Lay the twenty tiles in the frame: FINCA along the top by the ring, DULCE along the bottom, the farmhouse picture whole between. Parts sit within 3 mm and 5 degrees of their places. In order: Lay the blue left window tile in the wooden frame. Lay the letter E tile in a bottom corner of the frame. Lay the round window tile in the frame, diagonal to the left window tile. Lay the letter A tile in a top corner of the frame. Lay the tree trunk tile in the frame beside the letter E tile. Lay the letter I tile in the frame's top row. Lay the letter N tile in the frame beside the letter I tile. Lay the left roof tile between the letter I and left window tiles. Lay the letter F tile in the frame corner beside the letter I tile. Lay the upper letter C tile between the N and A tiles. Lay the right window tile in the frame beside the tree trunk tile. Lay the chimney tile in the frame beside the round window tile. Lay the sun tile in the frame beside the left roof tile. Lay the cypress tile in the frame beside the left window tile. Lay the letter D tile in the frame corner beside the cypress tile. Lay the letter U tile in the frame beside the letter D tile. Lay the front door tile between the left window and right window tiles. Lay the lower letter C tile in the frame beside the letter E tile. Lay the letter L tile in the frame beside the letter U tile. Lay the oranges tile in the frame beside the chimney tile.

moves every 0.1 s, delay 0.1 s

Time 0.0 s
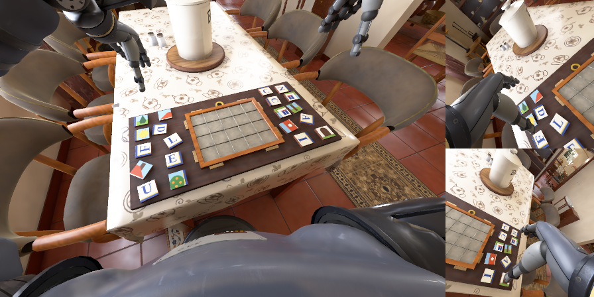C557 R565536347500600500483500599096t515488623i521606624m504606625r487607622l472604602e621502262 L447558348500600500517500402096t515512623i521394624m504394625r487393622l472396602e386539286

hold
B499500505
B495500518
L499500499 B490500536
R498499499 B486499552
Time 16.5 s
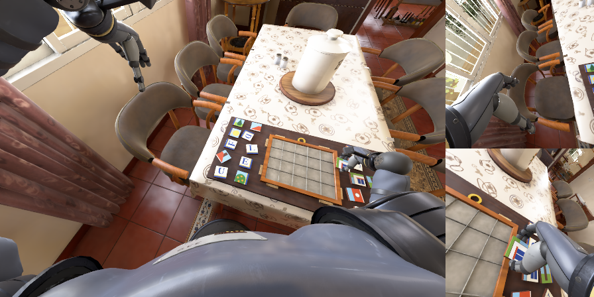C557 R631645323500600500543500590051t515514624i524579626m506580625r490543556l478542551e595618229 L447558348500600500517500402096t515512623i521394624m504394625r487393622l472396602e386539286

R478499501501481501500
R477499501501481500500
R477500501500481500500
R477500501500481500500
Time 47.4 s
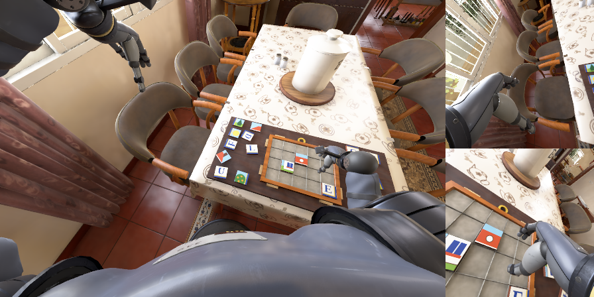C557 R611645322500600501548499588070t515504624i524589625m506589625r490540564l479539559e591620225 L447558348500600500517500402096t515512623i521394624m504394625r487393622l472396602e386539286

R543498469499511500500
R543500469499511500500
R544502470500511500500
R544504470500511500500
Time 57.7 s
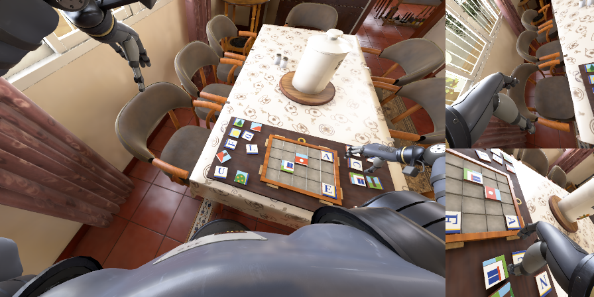C557 R647644322501600497450503587070t515504624i524589625m507589626r490540566l479539559e625591236 L447558348500600500517500402096t515512623i521394624m504394625r487393622l472396602e386539286

R520504484501518500500
R520506483500519500500
R520507483500519500500
R520508484501518500500
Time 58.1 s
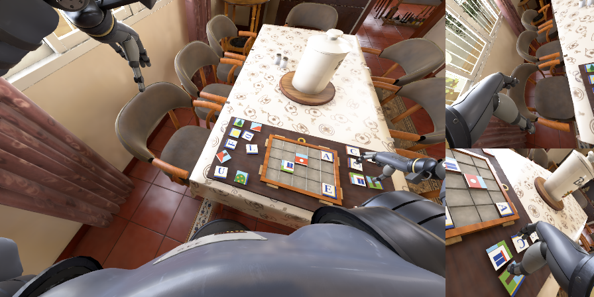C557 R656646314500600498476502597070t515504624i524589625m507589626r490540566l479539559e621593228 L447558348500600500517500402096t515512623i521394624m504394625r487393622l472396602e386539286

R520508484501518500500
R519509485501518500500
R516509487501518500500e494503489
R512508490500515499500
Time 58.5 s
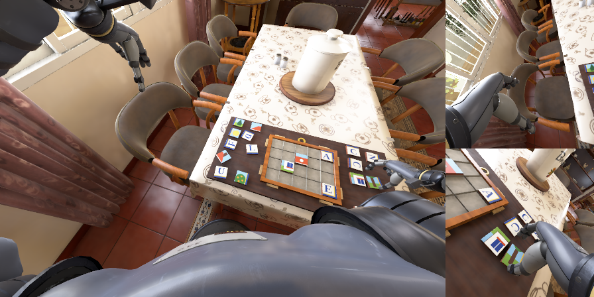C557 R664649308499600500503500600070t515504624i524589625m507589626r490540566l479539559e618596223 L447558348500600500517500402096t515512623i521394624m504394625r487393622l472396602e385539286

R507506493500510499500
R503503497
R501502500500501500500
hold
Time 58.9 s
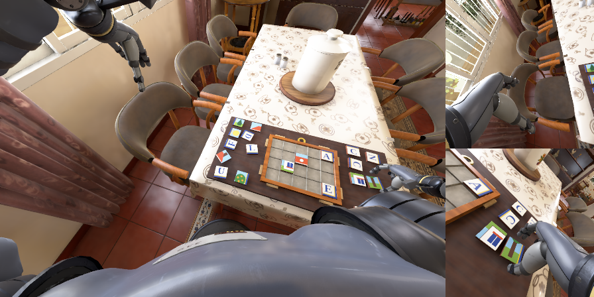C557 R667651305500600500515500599070t515504624i524589625m507589626r490540566l479539559e616597220 L447558348500600500517500402096t515512623i521394624m504394625r487393622l472396602e386539286

hold
hold
R500504500t500505500i500495500m500495500
R500507500
R500509500i500495500
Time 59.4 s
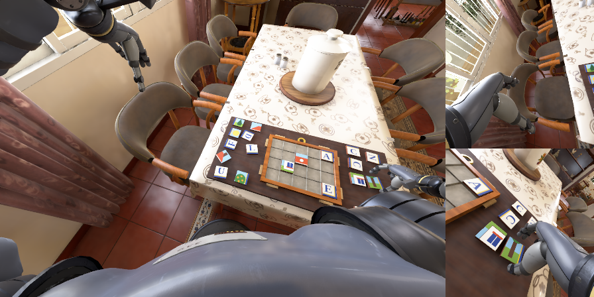C557 R667652306500600500515500599070t515504624i524589625m507589626r490540566l479539559e616597221 L447558348500600500517500402096t515512623i521394624m504394625r487393622l472396602e386539286

R500508500t500504500i500495500m500495500
Rt500504500i500495500m500495500
Rt500504500i500495500m500494500
Rt500504500i500495500m500494499
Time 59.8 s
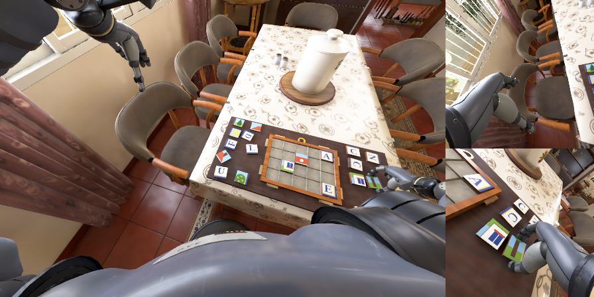C557 R667655306500600500515500599056t515511624i524581625m506582626r490540566l479539559e616598222 L447558348500600500517500402096t515512623i521394624m504394625r487393622l472396602e385539286

Rt500499500i500495500m500494499
Rt500503500i500499500m500498499
Rt500508499i499498499m500498499r500501498l500500499
Rt501512499m500498499r500500497l500500497
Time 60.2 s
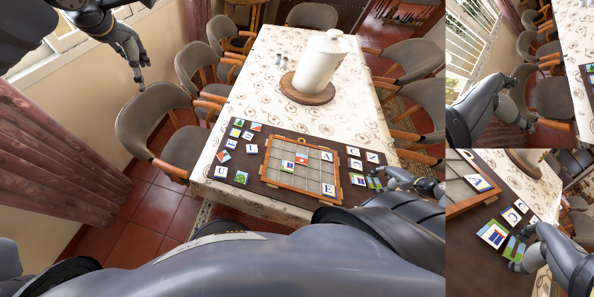C557 R667655306500600500515500599053t515510625i524578626m507578625r490540566l479539559e616598221 L447558348500600500517500402096t515512623i521394624m504394625r487393622l472396602e386539286

Ri499497499m500497499
R500500500i500495500m500494499r500500497
Rt500509499i500494500r500500497l501501498
Rl501501498
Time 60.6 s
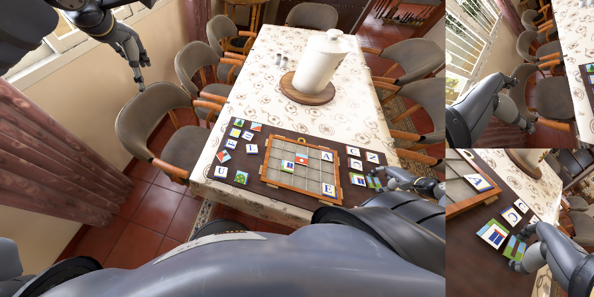C557 R667655306500600500515500599051t515513624i524579625m507579625r490540562l479539556e616598221 L447558348500600500517500402096t515512623i521394624m504394625r487393622l472396602e386539286

Rr500500497l501501498
R500499500l500500498
R500494500
R498488500500501500500t500510499r500501497l500500498
R491485501499502500500
